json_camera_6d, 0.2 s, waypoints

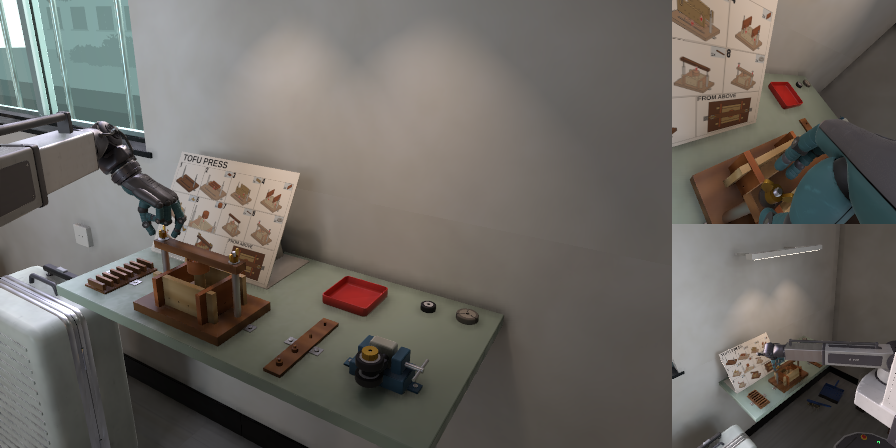R -390 14 1118, -2 93 36, 100 5 -8, 40, tips 15 20 122, 24 75 123, 6 75 123, -8 32 79, -18 32 70. Base. Camera 597, 2 -93 -36
{"arm": {"position": [-0.390, 0.014, 1.118], "rotation": [0.090, -0.355, 0.930, 0.996, 0.049, -0.077], "gripper": 0.040, "thumb": [0.015, 0.020, 0.122], "index": [0.024, 0.075, 0.123], "middle": [0.006, 0.075, 0.123], "ring": [-0.008, 0.032, 0.079], "little": [-0.018, 0.032, 0.070]}, "base": [0.000, 0.000, 0.000]}

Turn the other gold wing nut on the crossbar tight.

{"arm": {"position": [-0.384, 0.009, 1.123], "rotation": [0.072, -0.359, 0.931, 0.997, 0.045, -0.060], "gripper": 0.040, "thumb": [0.015, 0.020, 0.122], "index": [0.024, 0.075, 0.123], "middle": [0.006, 0.075, 0.123], "ring": [-0.008, 0.031, 0.077], "little": [-0.018, 0.033, 0.071]}, "base": [0.000, 0.000, 0.000]}
